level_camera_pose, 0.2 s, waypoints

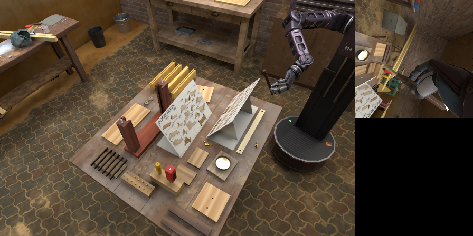R 407 794 819, -91 41 2, -6 -8 -100, 8, tips 10 30 103, 21 50 104, 1 52 104, -8 34 48, -16 30 49. Base. Camera 1232, -6 77 64, 100 8 0
R602698455409541502494492400008t500500500i500500500m500500500r500500500l500500500 B500500500

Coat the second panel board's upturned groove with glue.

R602698455409541502494492400000t504530483i496484493m503485492l501501500 B498481509
